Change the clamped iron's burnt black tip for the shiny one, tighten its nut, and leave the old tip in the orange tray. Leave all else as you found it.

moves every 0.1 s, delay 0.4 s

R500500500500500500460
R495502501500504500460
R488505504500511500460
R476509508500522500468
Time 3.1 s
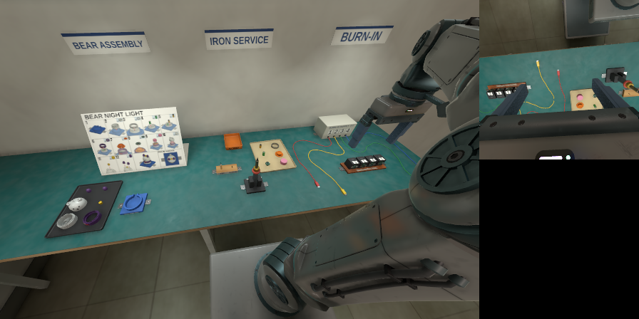C546 R592575339500600500401500485110e547522263

R465513511500532500500
R457515513500538500500
R453515514500541500500
R451515515500543500500
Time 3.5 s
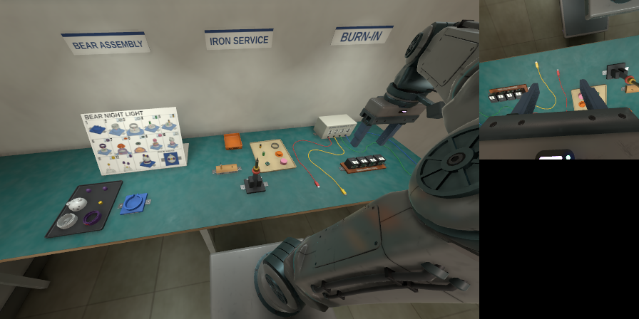C546 R587577340500600500400500501045e546522263

R451514515501543501500
R451514515501543501500
R452514515500544501500
R451515516500544501500
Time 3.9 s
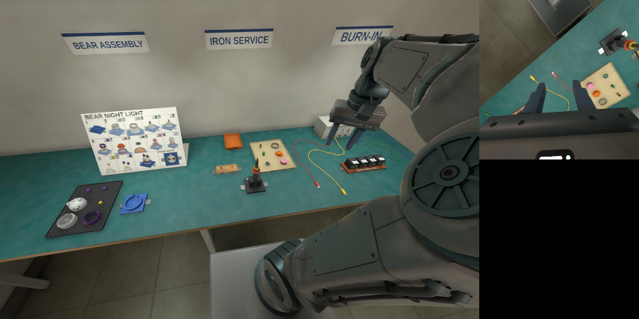C546 R569584346501600499416501554045e542521262

R451514515500543500500
R452515514501543500500
R452516515501543500500
R453519515500544501500
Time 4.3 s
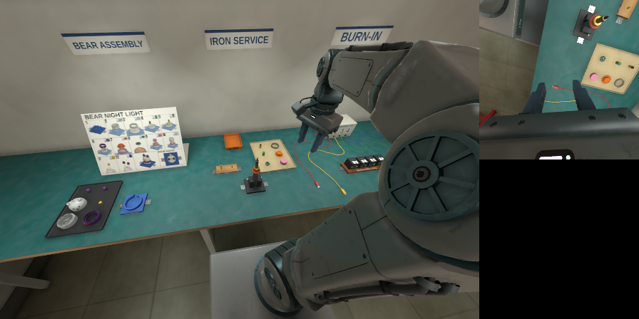C546 R549590352500600499463500593045e539521265

R454521515500544501500
R461525512500541501500
R470529509501537501500
R482535505501526500500
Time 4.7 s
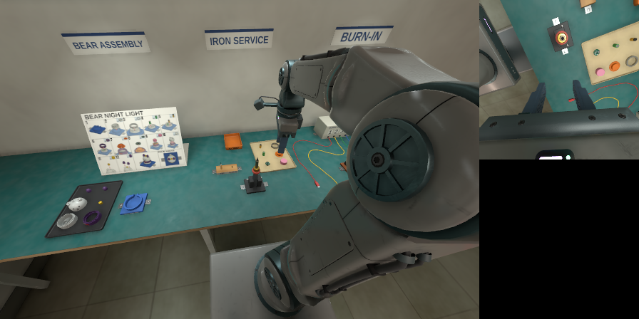C546 R529596358501600500523500597045e534520272

R492540502500512500500
R499537500
R501529500
R501517500
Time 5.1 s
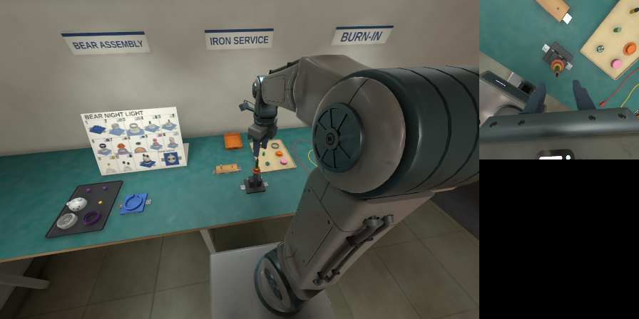C546 R516608361500600500568500574045e529521279

R500508500
hold
hold
R500501500501500500490
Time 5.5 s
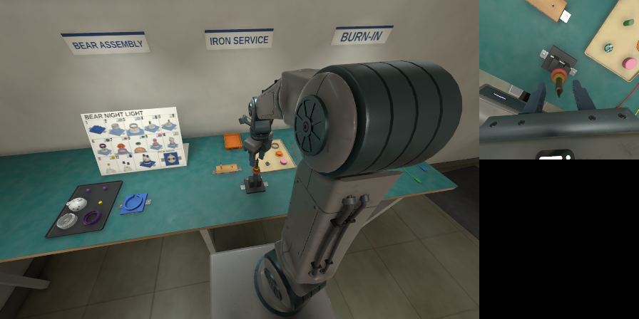C546 R515621361500600499569500572045e527522284

R501509499
R501518498500500500500
R501523498
R501520499
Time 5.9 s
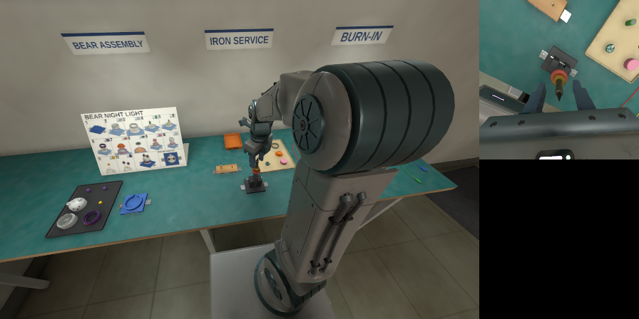C546 R515622361500600500569500572035e527522284

R500512500
R500504500
hold
hold
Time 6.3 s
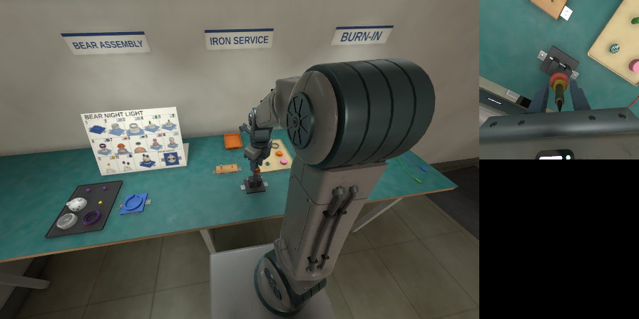C546 R516629361500600500569500572035e525522288

hold
R500500500500497500465
R501500500500491500500
R501500500500471500500
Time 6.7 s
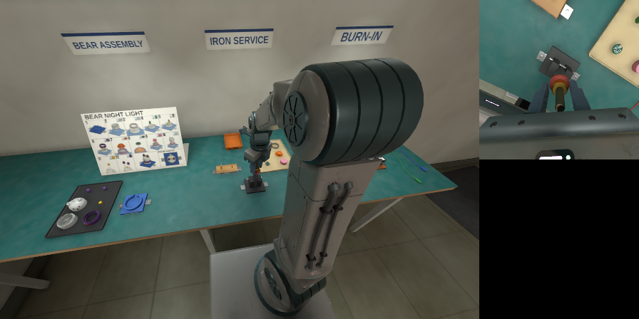C546 R516631361500600500569500572035e525522288

R500500500500450500500
R500500500500439500500
R500500500500437500500
R500500500500437500500
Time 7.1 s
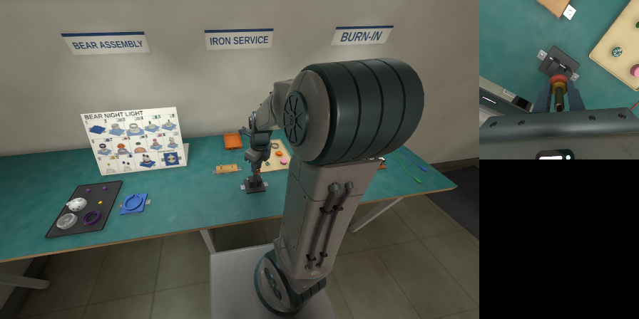C546 R516631361500600500556500583025e525522288

R500500500500437500500
R500500499500436499500
R500500499500436499500
R500500499500437500500
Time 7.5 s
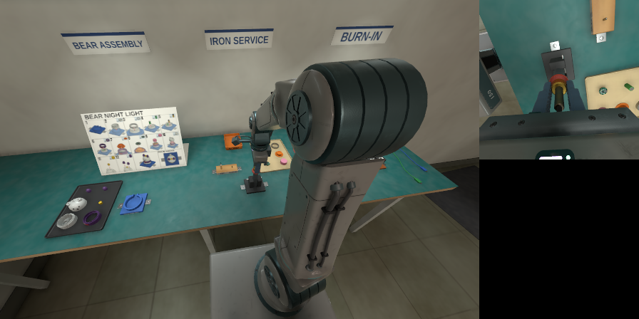C546 R516630361500600500472500596025e526522288

R500500499500437500500
R500500499500437500500
R500500499500437500500
R500500499500437499500
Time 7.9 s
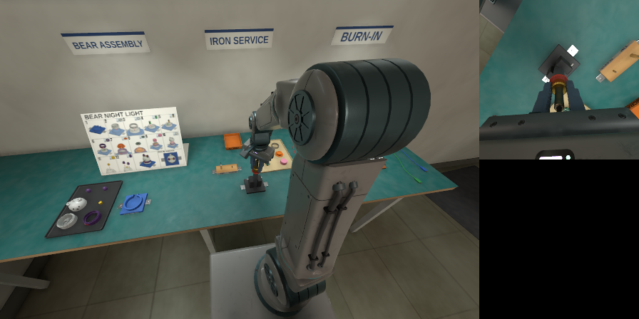C546 R516630361500600500407500537025e526522288

R500500499500436499500
R500500499500436499500
R500500499500437499500
R501500499500437499500
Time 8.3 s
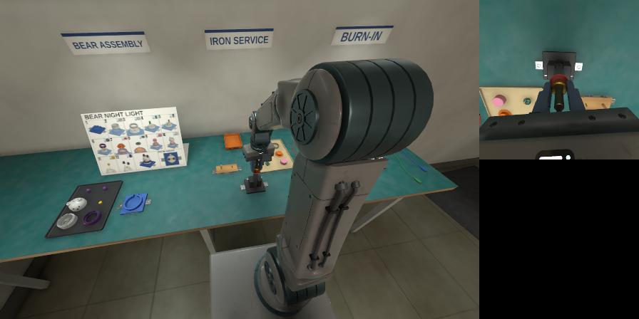C546 R516630361500600500413500451025e527522288

R501500499500437500500
R501500500500437500500
R501500500500437499500
R500500500501437500500
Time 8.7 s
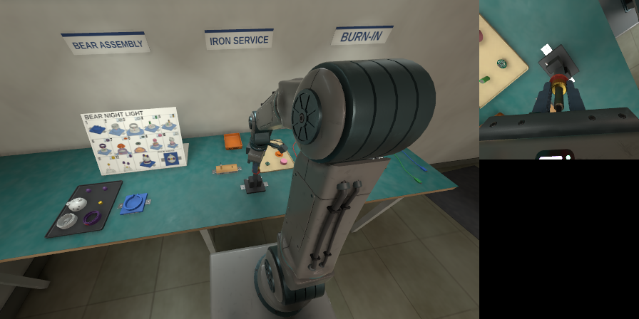C546 R516630361500600500484500401025e528522289

R500500500501441500500
R500500500500461500500
R500500500500484500500
hold
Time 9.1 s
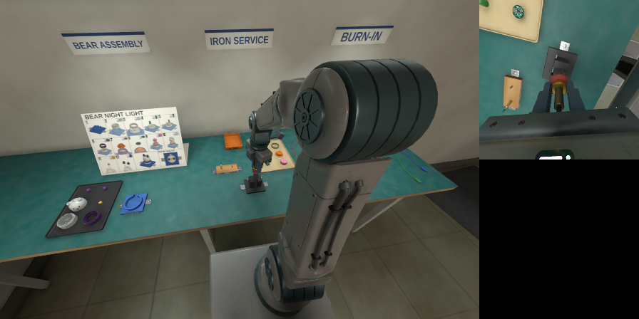C546 R516630361500600500567500426025e528522289

hold
R500500500500503500510
R500500500500510500500
R500500500500529500500
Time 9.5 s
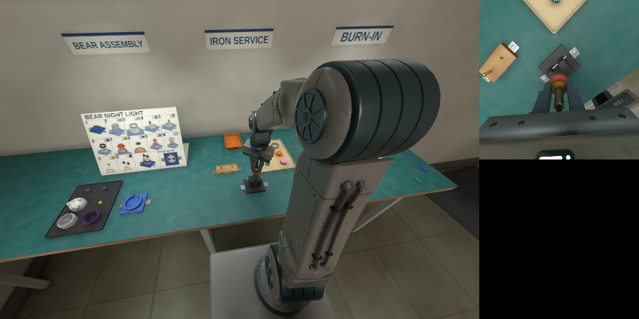C546 R516630361500600500588500453025e529522289

R500500500500549500500
R500500500500561500500
R500500500500563500500
R500500500500563500500
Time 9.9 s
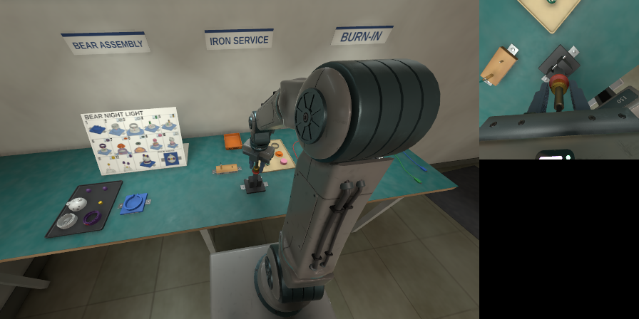C546 R516630361500600500578500438035e528522289

R500500500500563500500
R500500500500564500500
R500500500500564500500
R500500500500563500500
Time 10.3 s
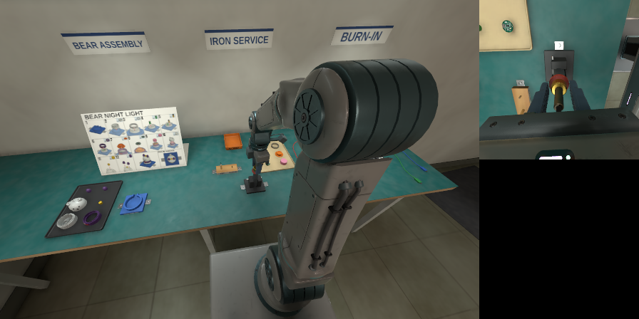C546 R516630361500600500503500400035e528522289

R500500500500563501500
R500500500500563501500
R500500500500563500500
R500500500500563500500
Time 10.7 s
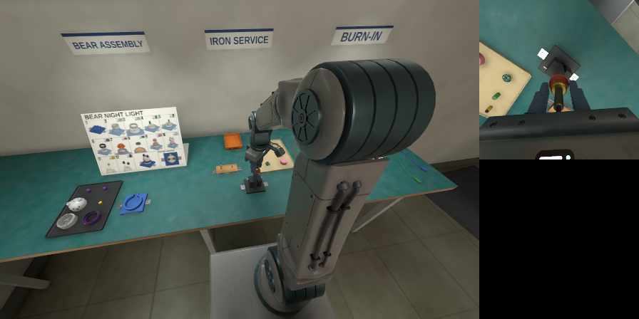C546 R516630361500600500423500436035e527522289

R500500500500563500500
R501500500500563500500
R500500500500563500500
R500500500500564501500
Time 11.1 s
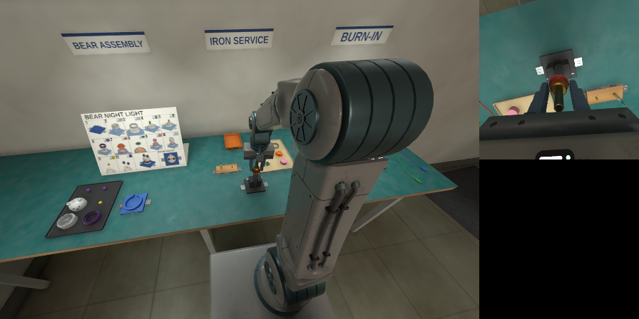C546 R516630361500600500402500520035e527522288

R500500500500564501500e495500499
R500500500500563500500
R499500500500563500500
R501499500500563500500
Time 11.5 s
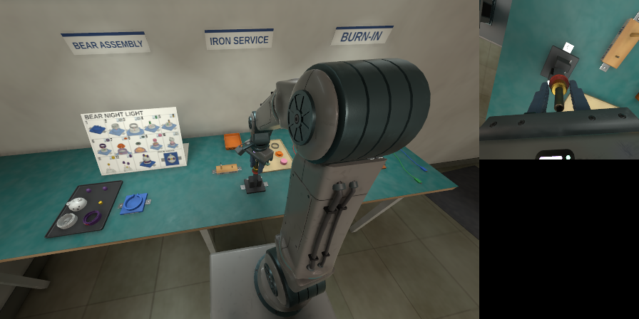C546 R516630361500600500455500589035e526522288

R501499500500559500500
R500500500500538500500
R500500500500516500500
R500500500
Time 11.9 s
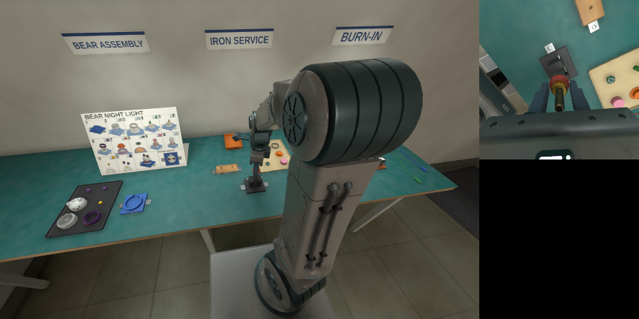C546 R516630361500600500542500591035e524522288

hold
R500500500500499500465
R500500500500496500500
R500500499500490500500
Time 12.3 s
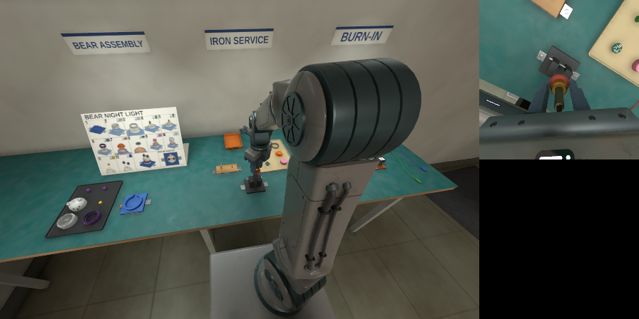C546 R516630361500600500570500571035e524522288

R500500499500471500500
R500500499500451500500
R500500499500439500500
R500500499500436500500
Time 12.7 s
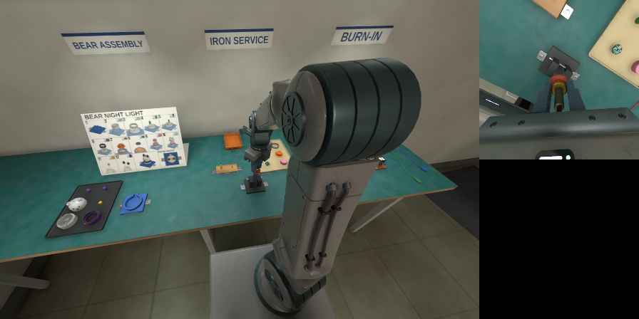C546 R516630361500600500566500576025e524522288

R500500499500436500500
R500500499500437500500
R500500499500437500500
R500500499500437500500
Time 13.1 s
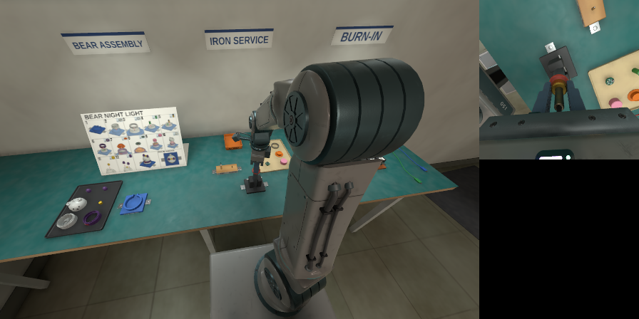C546 R516630361500600500494500600025e525522288

R500500499500437500500
R500500499500437500500
R500500499500436500500
R500500499500436500500
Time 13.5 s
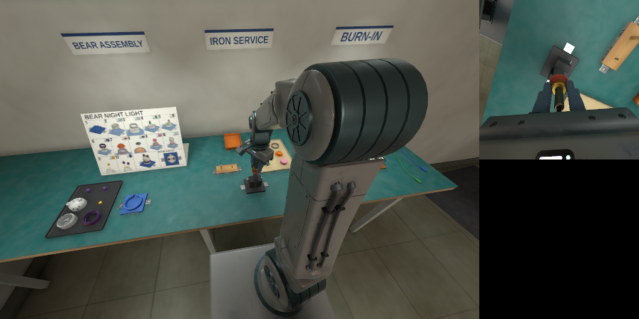C546 R516630361500600500418500557025e526522288

R500500499500437500500
R500500499500437500500
R500500499500437500500
R500500499500437500500
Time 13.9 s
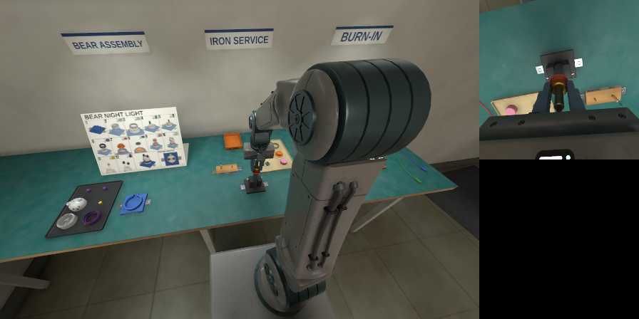C546 R516630361500600500404500471025e526522288

R500500499500437500500
R500500499500436500500
R500500499500436500500
R500500499500437500500
